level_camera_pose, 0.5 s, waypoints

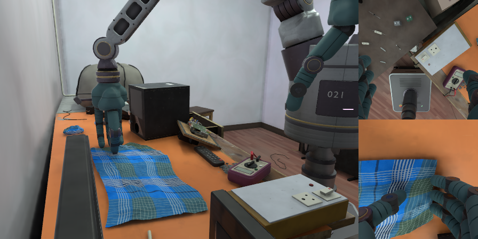R -254 327 920, 0 100 0, -39 0 92, 53, tips 0 -42 232, 37 39 234, 0 39 234, -37 40 235. L 354 88 488, 0 100 0, -94 0 33, 202, tips 0 120 232, 37 -117 234, 0 -117 234, -37 -117 234. Camera 1117, 0 25 97, 100 0 0
R436582480500600500461500592053t500500500i500500500m500500500r500500500 L589522372500600500406500533202t500500500i500500500m500500500r500500500

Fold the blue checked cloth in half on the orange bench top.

R438583478501600499461501592036t500509500i500491500m500491500r500491500 L588522372500600500406500533202
